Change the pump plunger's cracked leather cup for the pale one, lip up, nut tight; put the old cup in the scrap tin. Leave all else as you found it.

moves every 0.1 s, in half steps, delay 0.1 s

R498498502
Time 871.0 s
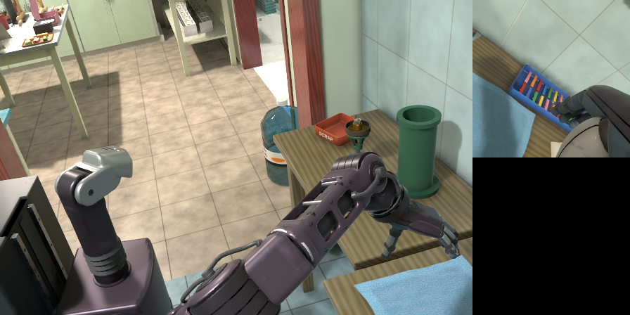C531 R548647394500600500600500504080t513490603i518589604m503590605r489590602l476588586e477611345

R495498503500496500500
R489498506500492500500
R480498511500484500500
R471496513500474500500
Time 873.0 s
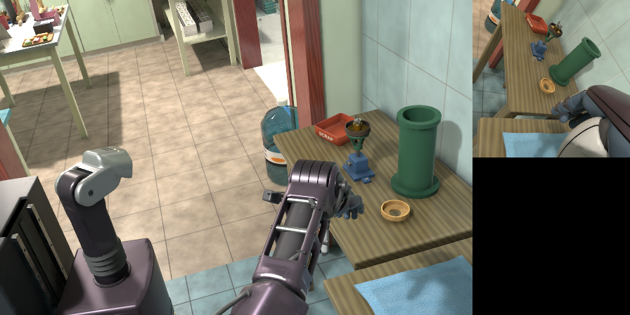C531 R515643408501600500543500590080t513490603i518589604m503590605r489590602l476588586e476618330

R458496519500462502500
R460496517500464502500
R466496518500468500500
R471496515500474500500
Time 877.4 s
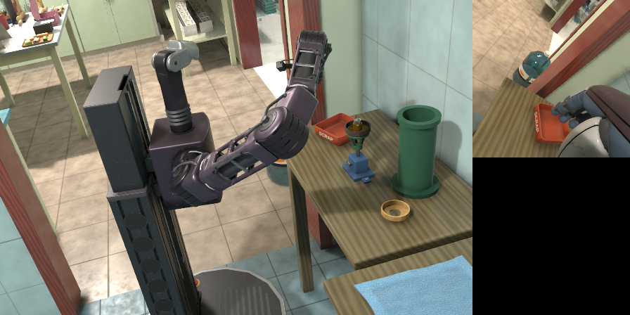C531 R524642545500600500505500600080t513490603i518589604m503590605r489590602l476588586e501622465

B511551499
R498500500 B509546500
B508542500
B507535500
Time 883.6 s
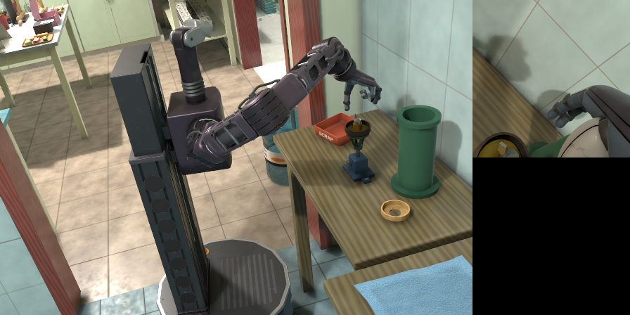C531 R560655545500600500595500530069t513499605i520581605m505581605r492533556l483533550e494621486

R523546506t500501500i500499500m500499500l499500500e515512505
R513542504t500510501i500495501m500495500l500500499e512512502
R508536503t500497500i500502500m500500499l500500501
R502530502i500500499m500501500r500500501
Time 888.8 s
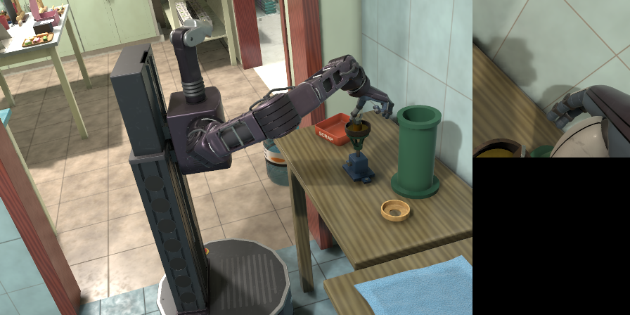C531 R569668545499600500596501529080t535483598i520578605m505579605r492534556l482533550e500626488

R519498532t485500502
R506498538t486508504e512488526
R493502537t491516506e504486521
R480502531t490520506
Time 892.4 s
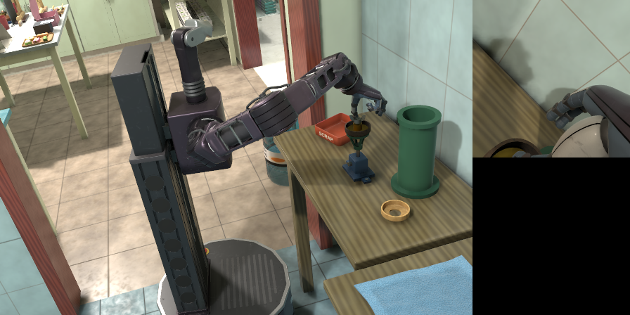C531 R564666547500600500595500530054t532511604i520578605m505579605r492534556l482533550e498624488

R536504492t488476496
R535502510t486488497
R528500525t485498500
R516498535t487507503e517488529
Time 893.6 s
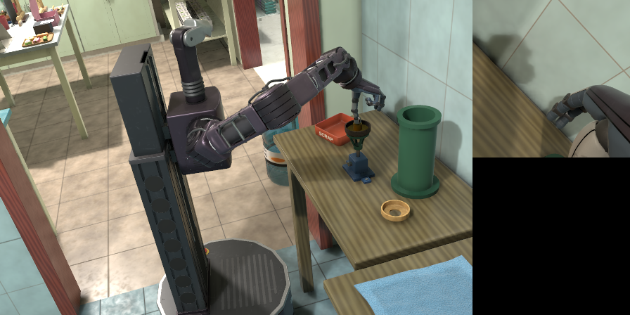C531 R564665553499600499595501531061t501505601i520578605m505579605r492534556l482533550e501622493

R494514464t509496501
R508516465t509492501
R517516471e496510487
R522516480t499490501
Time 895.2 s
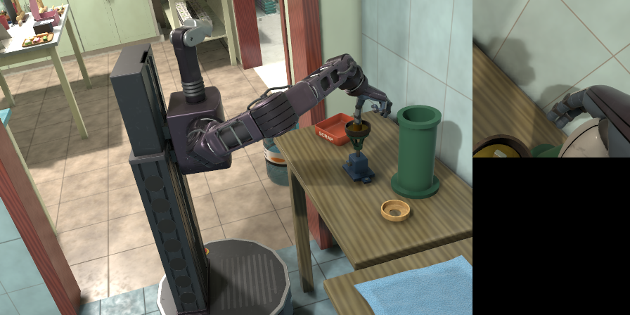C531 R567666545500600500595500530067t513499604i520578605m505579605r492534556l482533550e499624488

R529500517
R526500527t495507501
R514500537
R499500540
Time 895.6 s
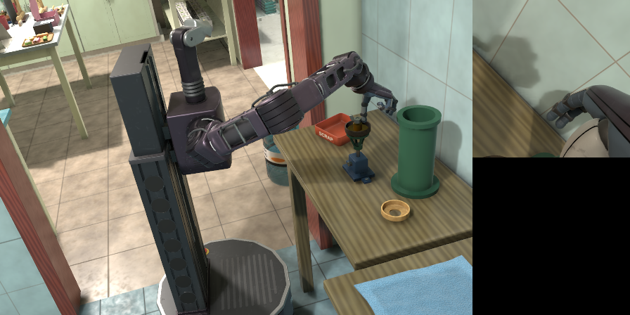C531 R571666548500600500595500530068t508498604i520578605m505579605r492534556l482533550e502625492

R483500538t502508501
R470500529t505507501
R463500516t508505501e483486495
R461500501t509501501
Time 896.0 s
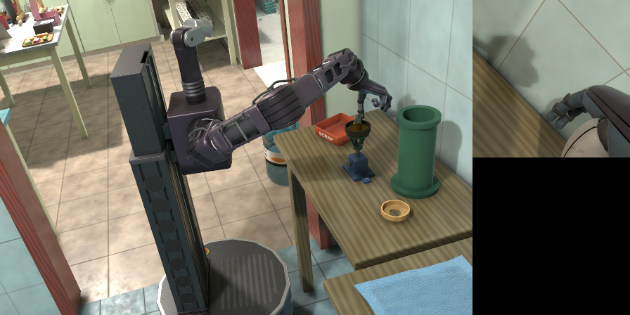C531 R568666553500600500595500530060t505506604i520578605m505579605r492534556l482533550e503623494

R462500487t510497501
R470502474t510491501
R484502463t507486500
R501500462t503487499
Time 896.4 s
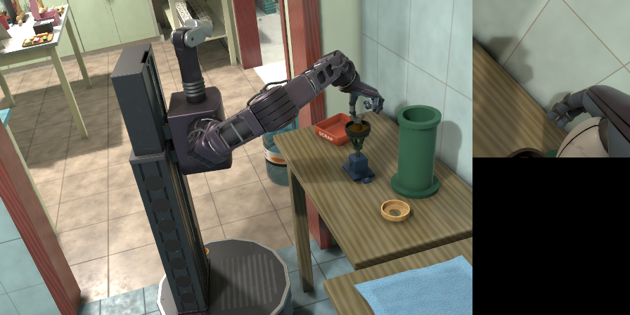C531 R563666550500600500595500530059t516507606i520578605m505579605r492534556l482533550e499622491

R515500472t500491499
R519500485t496497499
R518500493t495501500
R513498498
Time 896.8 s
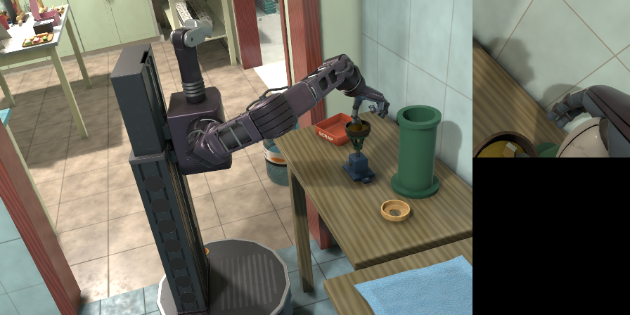C531 R565667545499600500595500530068t516498604i520578605m505579605r492534556l482533550e498624487

Rt498502500
hold
hold
hold
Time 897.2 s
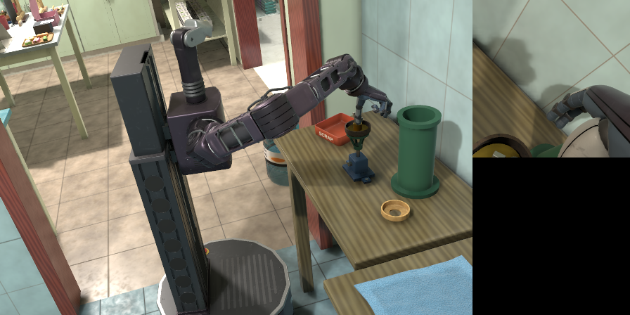C531 R567666544500600500595500530066t513500605i520578605m505579605r492534556l482533550e499625488

R486500500t500504500i500496500m500496500
R474500499t500512500i500488500m500488500
R463498504t500512500i500488500m500488500e478490486
R460496509t500511500i500488500m500488500
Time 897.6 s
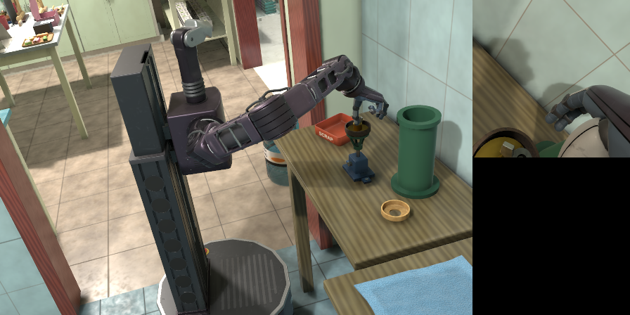C531 R564667544500600500595500530052t513507605i520571605m505572605r492534556l482533550e497625486

R465496514t500510500i500495500m500495500
R478498512t500503500i500495500m500495500
R488498510t500503500i500496500m500496500
Rt500499500i500499500m500499500
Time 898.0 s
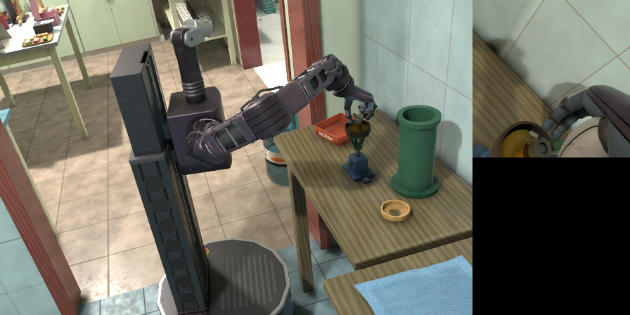C531 R558666546500600500595500530034t513516605i520562605m505563605r492534556l482533550e494623485

Rt500511498i500495499m500495499r500500499l500500499
R500500502t500503500i500499500m500499500
Rt500511498i500494499m500494499
Rt500502501i500497501m500496501
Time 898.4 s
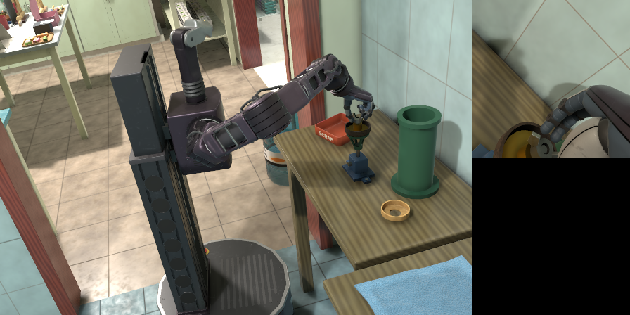C531 R558666546500600500595500530025t513522604i520559605m505559605r492534555l482533550e494623485

Ri500496500m500496500r500500501
Rt500496501i500497501m500496501
Ri500495500m500495500
Ri500495500m500495500
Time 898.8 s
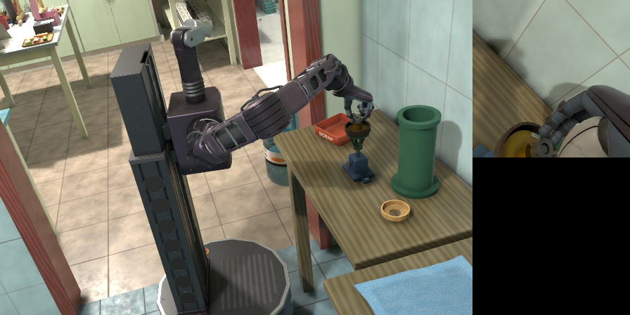C531 R558666546500600500595500530019t513522605i520554606m505554606r492534556l482533550e494623485

Ri500494500m500494500
Ri500494500m500495500
Rt500503500i500497500m500499500
Rt500508498i499497498m500497498r500500499
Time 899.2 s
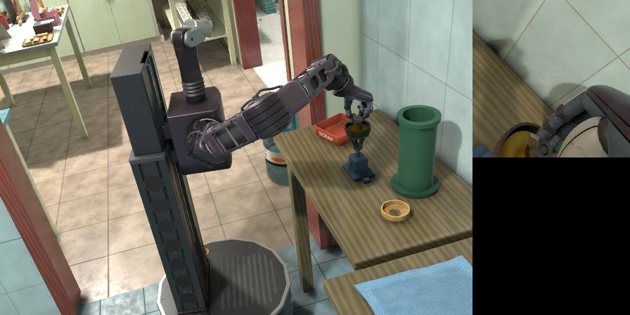C531 R558666546500600500595500530016t513520605i520549606m505549606r492534556l482533550e494623485

Rt501515496i499495497m500494496r500500497l501501498
Rt502519494i498492496m500491495
Rt501517495i498491497
Rm499491496r500500498l500500498
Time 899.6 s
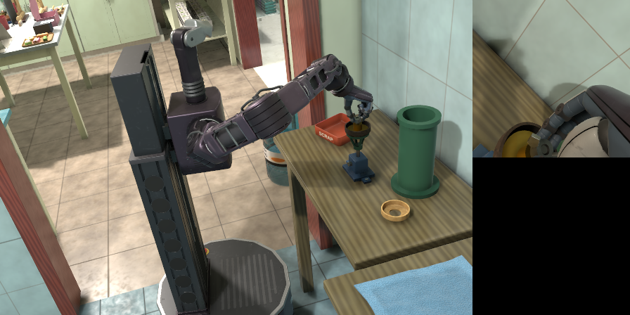C531 R558666546500600500595500530012t513524604i520548605m506549605r492534553l482533548e495623485

Rr500500498
Rr500500498l500500498
hold
Rr500500498l500501498
R498498502500498500500
R498498502500484500500
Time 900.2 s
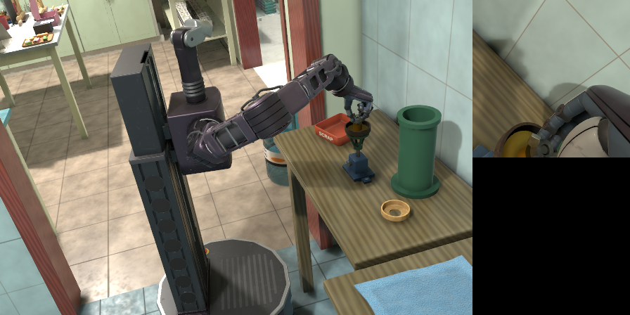C531 R558666546500600500595500530012t513524604i519548605m505549605r492534551l482534545e494623485

R498498500500470500500r500501498l500501498
R498496500500464500500
R498492502500466500500
R498482502500478500500
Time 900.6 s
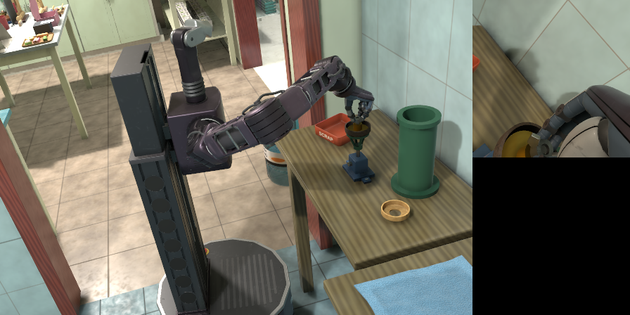C531 R558666546500600500589500545012t513524604i519549605m505549605r492535548l482535543e495626483

R495470503r499501499
R482462521
R468460543e492466521
R452482565e493464525
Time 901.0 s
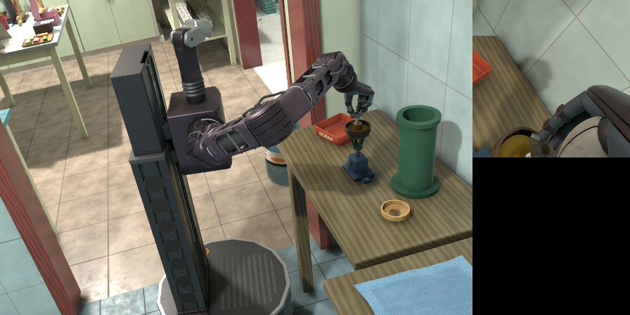C531 R556661547499600500584500554012t513524604i519548605m505549605r491536547l482535543e495626483

R442512575e497468528
R447554568
R460584554
R471600539
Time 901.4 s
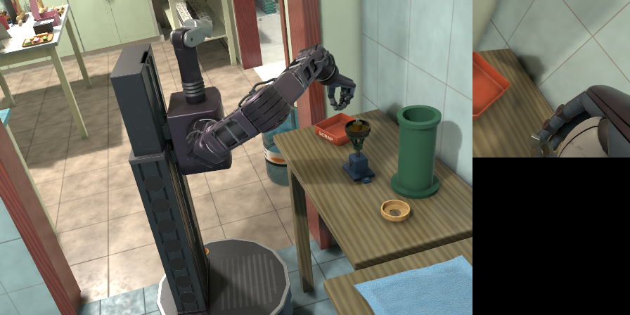C531 R546663560500600500585500553012t513524604i519548605m505549605r491536547l482535543e495620488

R476602532
R479598529e533516520
R479592525
R482582523
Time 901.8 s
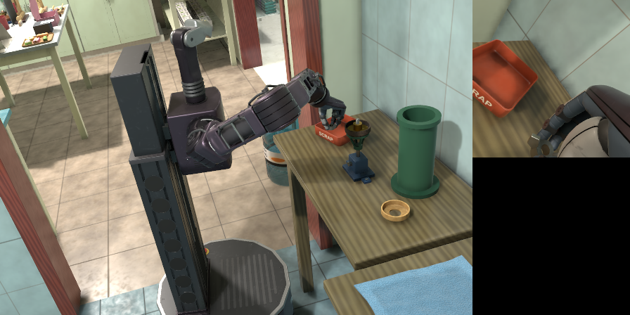C531 R541683567500600500585500553012t513524604i519548605m505549605r491536547l482535543e501623492

R484574520
R487566516
R492558513
R494548509e522526512
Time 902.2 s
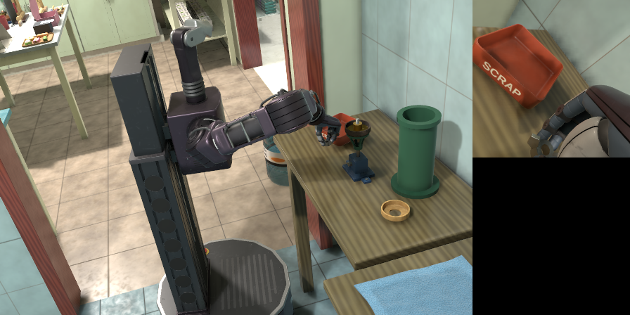C531 R538698571500600500584500554012t513524604i519548605m505549605r491536547l482535543e508629496

R497538506t500517495i499492497
R498528502
R498522500
R498512502
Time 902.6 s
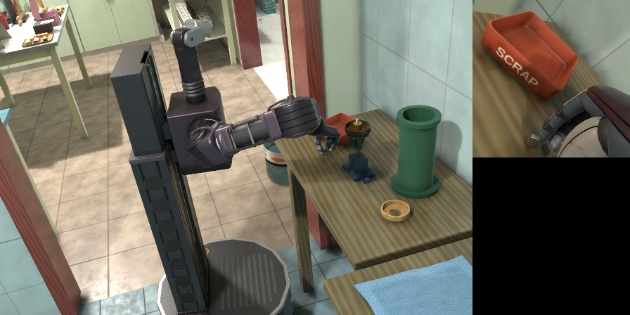C531 R538707572500600500584500554012t512524604i520548605m505549605r491536547l482535543e512634498

hold
hold
hold
R500500500
R500504500
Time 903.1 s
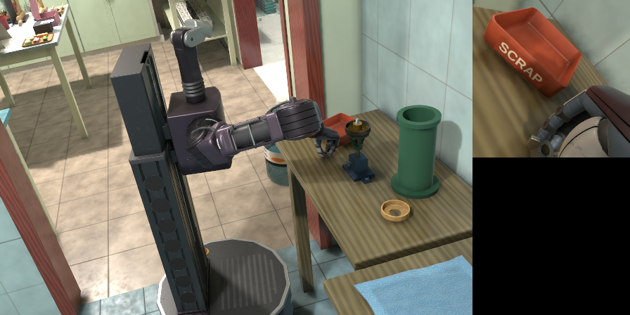C531 R538708572500600500584500554012t512524604i520548605m505549605r491536547l482535543e513635498

R500508500
R498510502
R498512502
R498512502
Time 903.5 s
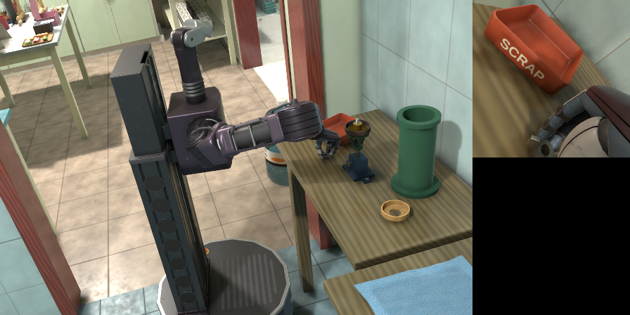C531 R538710572500600500584500553012t512524604i520548605m505549605r491536547l482535543e513636498

R500498502
hold
hold
hold
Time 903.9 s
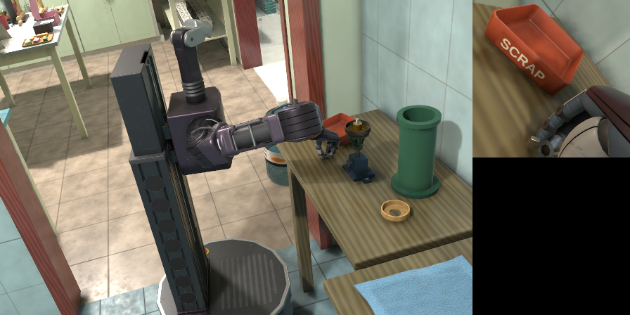C531 R538710572500600500584500553012t511524604i520548605m505549605r491536547l482535543e513636498

Rt503517494
hold
Rt502512496i499495498m500494497
R498498500t500503499i500498499m500498499
Rt499499500i500501500m500501500
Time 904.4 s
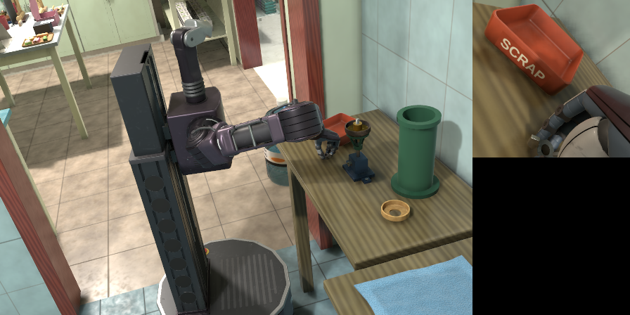C531 R538710572500600500584500554012t512524604i520548605m505549605r491536547l482535543e513636498

Rt499497500i500503500m500503500
R500498502t500495500i500507500m500507500
Rt500489500i500516500m500515500r500499504l500499501
Rt501493500i500513500m500512500r500499503l500498505
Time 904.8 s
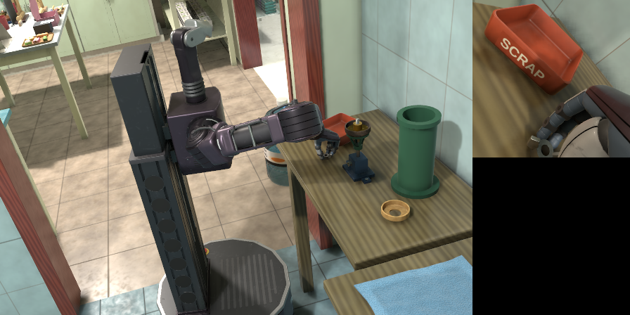C531 R538710571500600500584500553019t512521604i520551605m505553605r491536547l482535543e513636498

Rt501497500i500508500m500507500r501498504l500499503
Rr500499504l501499505
R498490502r500499504
R498476502r500501503l501499503
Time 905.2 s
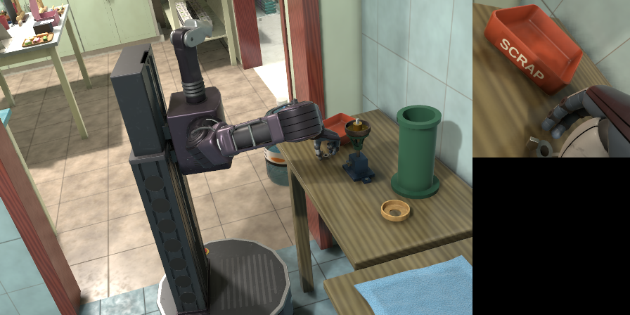C531 R538710572500600500584500553037t512514604i520564605m505564605r492534552l482534547e513636498

R500452498r500500502
R505428495500504500500l500500501
R511406486500508500500e456442486
R516394478500512500500e446440482
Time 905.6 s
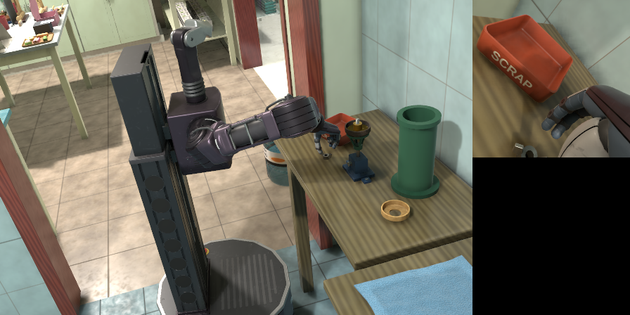C531 R538701571500600500585500553036t513515604i520564605m505564605r492534555l482533550e509631496

R521390473500512500500
R523388472498514500500
R524388470498514500500
R524390468500514500500
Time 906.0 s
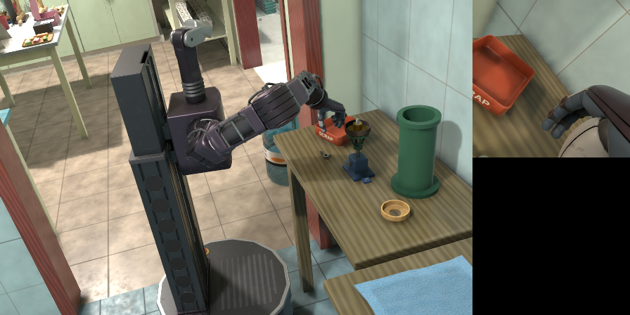C531 R542679566500600500589500545036t513515604i520564605m505564605r492534555l482533550e499621492

R532406459500514500500e470482488
R542432445500516500500e478492486
R548464435498514500500
R550490436498512498500
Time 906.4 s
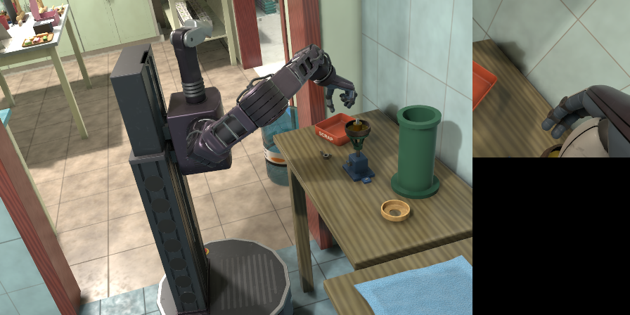C531 R549661557500600500593500536036t513515604i520564605m505564605r492534555l482533550e493617490

R539516450498510498500
R523540472
R510550490
R502546498500500500500
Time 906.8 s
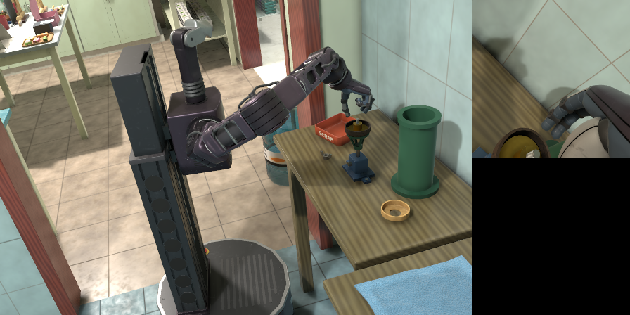C531 R557663547500600500595500530036t513515604i520564605m505564605r492534555l482533550e494621486

R498538500
R498526502
R498516502e500500500
hold
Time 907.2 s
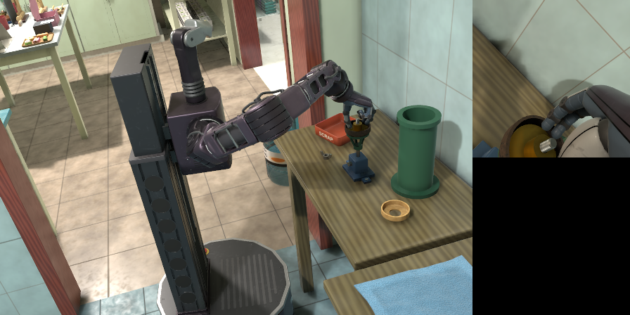C531 R557671546500600500595500530036t513515604i520564605m505564605r492534555l482533550e495624484

hold
R500502502t500501500i500499500m500499500
Rt500505500i500495500m500495500
hold
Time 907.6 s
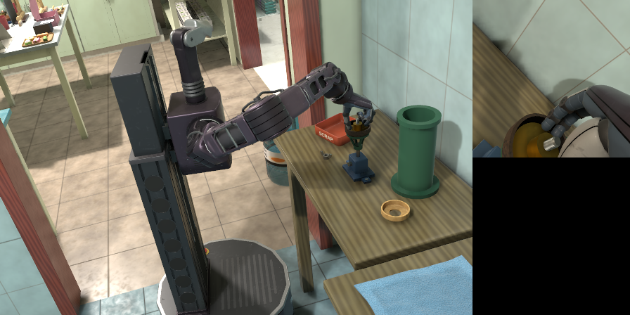C531 R557671546500600500595500530035t513515604i520563605m505562605r492534555l482533550e495624484

Ri500495500m500495500
Rt500504500i500495500m500495500
Ri500495500m500495500
Rt500504500i500495500m500495500
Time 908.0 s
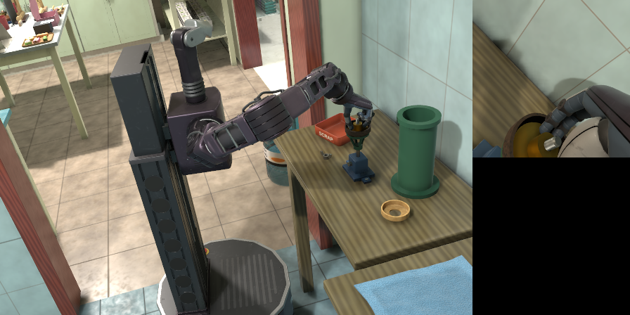C531 R557672546500600500595500530023t513520604i520556605m505556605r492534555l482533550e495624484

Rt500504500i500495500m500495500
Rt500499500i500499500m500495500
Rt500506499i499497499m500498499
Rt501514496i498494498m500495497r500500498l500500498
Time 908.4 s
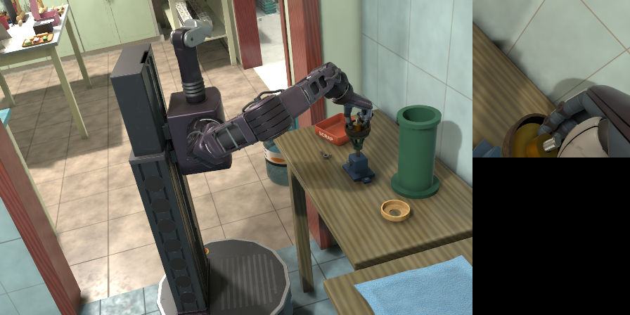C531 R557671546500600500595500530019t513521605i521554606m505552606r492534555l482533550e495624484

Rt502522493i498490497m499492496
Rm499491496r500500497l501500498
Rt502520493i499489496m500490496l501501498
Rm500490496r500500498
